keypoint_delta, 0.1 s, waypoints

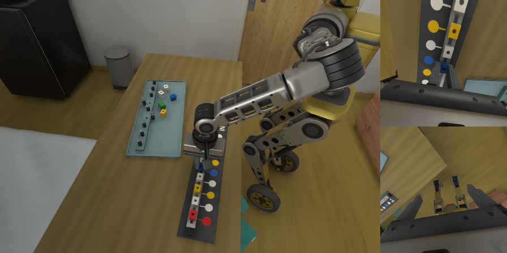R 287 341 1027, 0 100 0, 59 0 81, 110. L 44 606 397, 0 100 0, -98 0 20, 17. Base. Camera 641, 1 73 68, 100 -1 0

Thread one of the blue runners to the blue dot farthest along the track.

L500500501489500501511500497 B500500500
